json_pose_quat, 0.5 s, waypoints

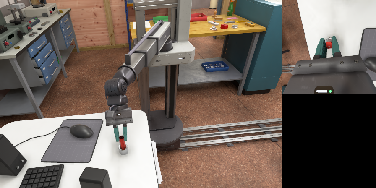R 773 -289 84, 56 0 -83, 1 -100 0, 18. Camera 1251 -235 602, -82 5 -57, 10 99 -6
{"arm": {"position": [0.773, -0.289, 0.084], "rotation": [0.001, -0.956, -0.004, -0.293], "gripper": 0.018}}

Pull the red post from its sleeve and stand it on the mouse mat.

{"arm": {"position": [0.773, -0.289, 0.113], "rotation": [0.000, -0.956, -0.004, -0.293], "gripper": 0.000}}
